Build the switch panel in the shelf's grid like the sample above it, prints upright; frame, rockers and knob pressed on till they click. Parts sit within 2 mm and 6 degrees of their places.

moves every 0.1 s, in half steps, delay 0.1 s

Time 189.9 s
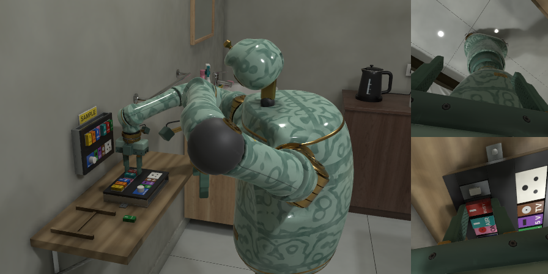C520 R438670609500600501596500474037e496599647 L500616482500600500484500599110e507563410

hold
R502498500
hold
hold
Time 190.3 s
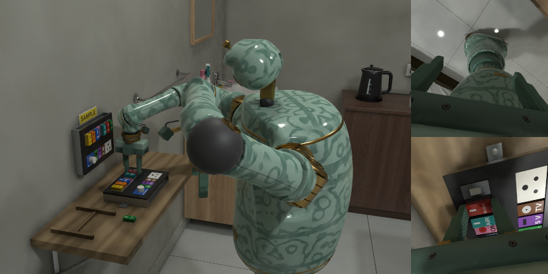C520 R438670609500600501596500474037e496599647 L500616482500600500484500599110e507563410

R500498500500500500510
hold
hold
hold
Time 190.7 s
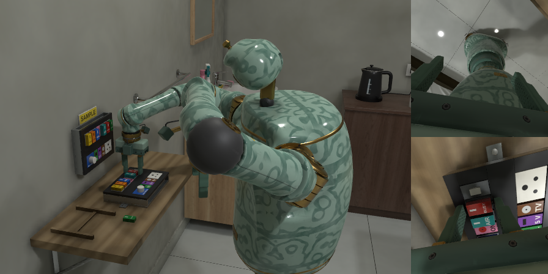C520 R438669609500600501596500474047e496599647 L500616482500600500484500599110e507563410

R502496500
R502484500
R501470494
R504468475
R506474450500498500500
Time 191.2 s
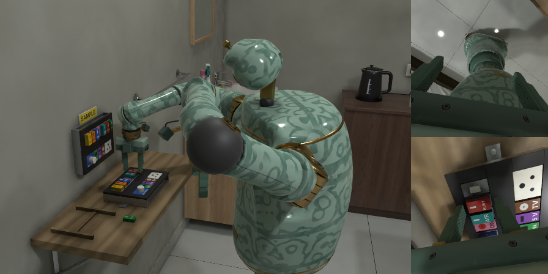C520 R438666609500600501596500473047e497598647 L500616482500600500484500599110e507563410

R509486417500496500500
R510496391500496500503e443482461
R512500376500496500500e433476448
R512500374500496500500
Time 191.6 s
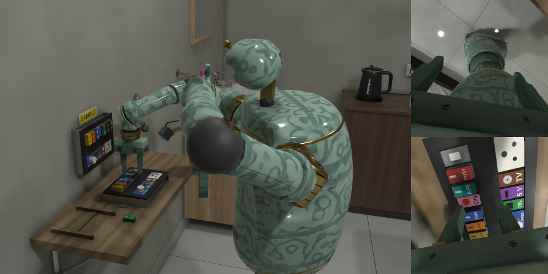C520 R440663592500600501597500476050e489595642 L500616482500600500484500599110e507563410

R514500374500496500500
R514502374500496500500
R512510374498496500500
R511522381498496500500
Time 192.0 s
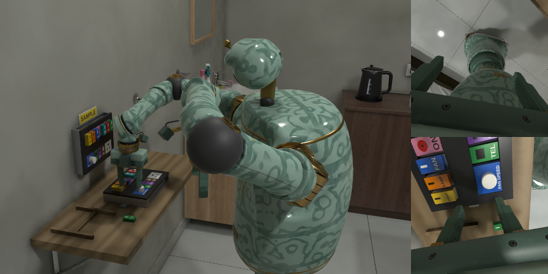C520 R442663566500600501598501478050e474591627 L500616482500600500484500599110e507562410

R510540403498496500500
R509550430
R504544463
R500528488
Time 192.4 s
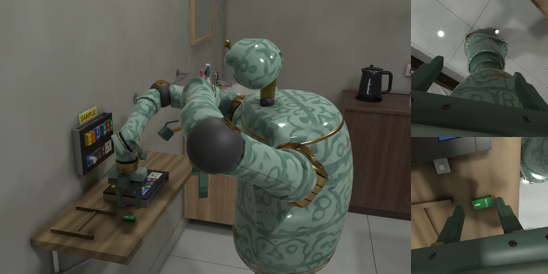C520 R445671545500600501598500481050e464595610 L500616482500600500484500599110e507562410

hold
R500502500
R500500500
hold
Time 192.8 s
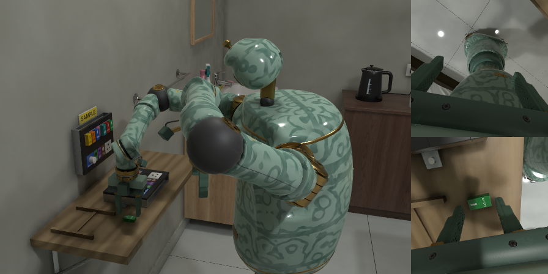C520 R445674543500600500598500481050e463597609 L500616482500600500484500599110e507562410

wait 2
R502506500500498500500
R502516502
R500520502
R500518502
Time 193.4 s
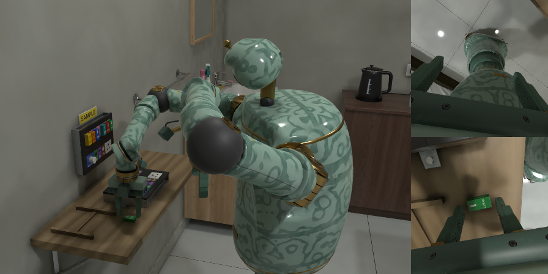C520 R445676543500600500598500482050e463598609 L500616482500600500484500599110e507563410

R500512500500500498500
R500506500500500498476
R500502500500500500500
R502500500
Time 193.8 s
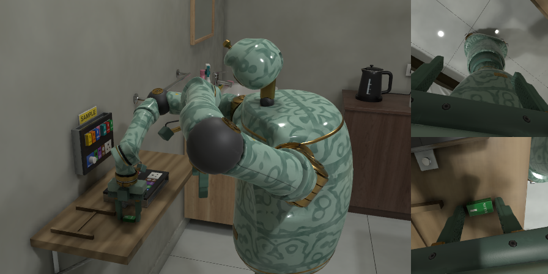C520 R445679543501600500598499482037e463600608 L500616482500600500484500599110e507563410

hold
R502498500
R500482500
R501462504
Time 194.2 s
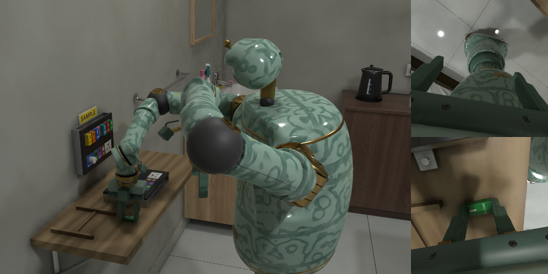C520 R445679543500600500598500482037e463600608 L500616482500600500484500599110e507563410

R501438518
R499424541
R495436578502502500500
R494462610502504500500
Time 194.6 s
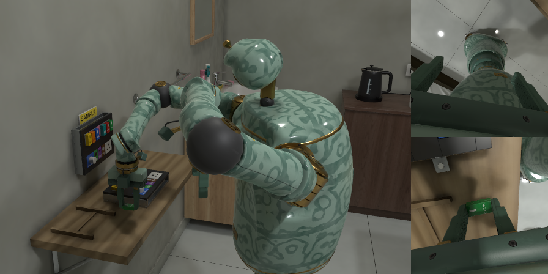C520 R444668547500600500598500482037e466593613 L500616482500600501484500599110e507563410

R493486629500504498500
R492496635500504498500
R492500637502506500500
R494500637
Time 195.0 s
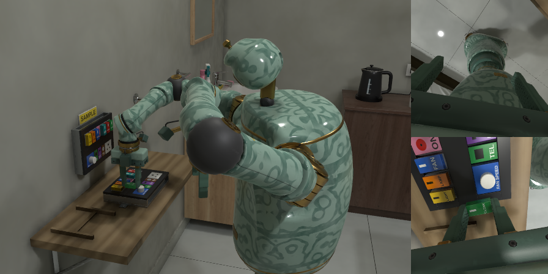C520 R442663572501600500598499479037e479593632 L500616482500600501484500599110e507563410

R494500635502504500500
R492500635502504500500
R493500619502504500500
R494502598502504502500
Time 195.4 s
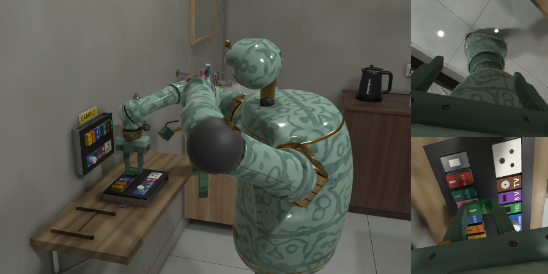C520 R440663601501600500597500476037e495597646 L500616482500600501484500599110e507563410

R496510563
R499516531
R499512508
hold
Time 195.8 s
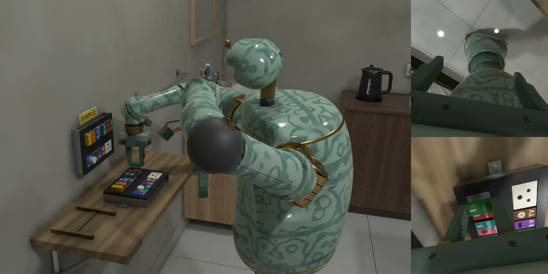C520 R440665615500600501597500474037e501599649 L500616482500600500484500599110e507563410

hold
hold
R502506500498500498500
R502512500496502499500
R502516500
